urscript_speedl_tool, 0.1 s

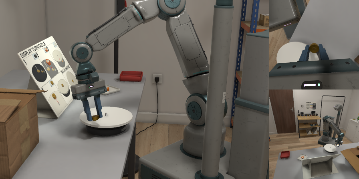R -130 484 1225, 20 97 -12, -84 11 -53, 29. Base. Camera 580, 1 30 95, 100 -2 0

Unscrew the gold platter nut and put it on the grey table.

speedl(in_tool([0.058, 0.048, 0.135, -0.53, -0.47, 1.56]), a=5)
rq_move(255)
set_base([0.000, 0.000, 0.00])
